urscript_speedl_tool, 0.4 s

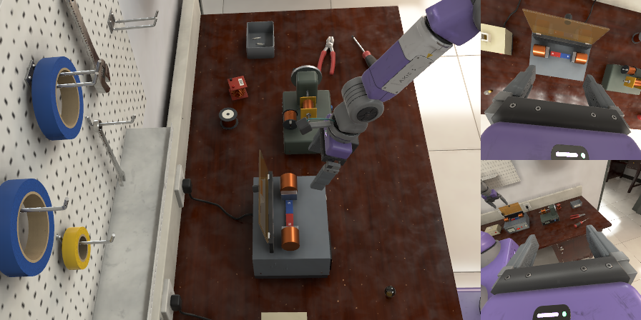R 804 927 1194, -92 33 22, 23 -2 97, 94. L 86 1094 826, -37 93 1, 3 0 100, 94. Camera 1408, -6 79 61, 100 8 0

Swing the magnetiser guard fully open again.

halt
